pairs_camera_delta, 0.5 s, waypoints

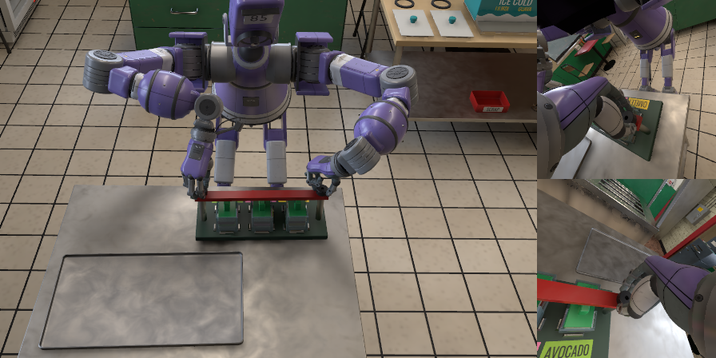R -175 30 1478, -3 71 70, -32 66 -68, 22, tips 15 25 124, 24 61 125, 6 63 125, -10 40 64. L 144 24 1496, -2 71 70, 72 50 -48, 23, tips 16 -26 124, 23 -63 125, 6 -64 126, -10 -40 63. Base. Camera 2019, 3 -71 -70

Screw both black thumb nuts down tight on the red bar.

R: position x=-1 y=+0 z=+0 rotation rx=-0.6 ry=+13.9 rz=+13.5 grip=-15 thumb thumb_x=+3 thumb_y=+27 thumb_z=-8 index index_x=-2 index_y=-14 index_z=-5 middle middle_x=-1 middle_y=-15 middle_z=-6 ring ring_x=+0 ring_y=+1 ring_z=-6 | L: position x=-1 y=+0 z=+0 rotation rx=-0.5 ry=+13.7 rz=+13.5 grip=-15 thumb thumb_x=+1 thumb_y=-25 thumb_z=-8 index index_x=-2 index_y=+13 index_z=-4 middle middle_x=+0 middle_y=+14 middle_z=-6 ring ring_x=+0 ring_y=-1 ring_z=-5 | base forward=+0 left=+0 turn_left=+0.0
